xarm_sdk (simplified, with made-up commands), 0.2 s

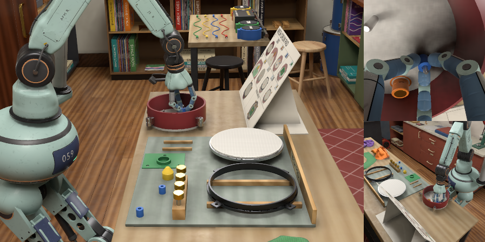R 348 288 884, 6 17 -98, 31 93 18, 14, tips 0 -15 146, 13 7 147, -14 8 147. Base. Camera 995 -1306 1538, -35 86 -38, 93 37 -3
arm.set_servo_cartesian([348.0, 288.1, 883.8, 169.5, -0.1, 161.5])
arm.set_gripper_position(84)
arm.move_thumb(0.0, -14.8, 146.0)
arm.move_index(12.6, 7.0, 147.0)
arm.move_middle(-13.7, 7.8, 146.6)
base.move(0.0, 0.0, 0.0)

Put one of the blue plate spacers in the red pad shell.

arm.set_servo_cartesian([347.9, 288.1, 883.8, 169.5, -0.1, 161.5])
arm.set_gripper_position(121)
arm.move_thumb(0.0, -18.9, 146.0)
arm.move_index(16.2, 9.5, 147.0)
arm.move_middle(-17.2, 10.4, 146.6)
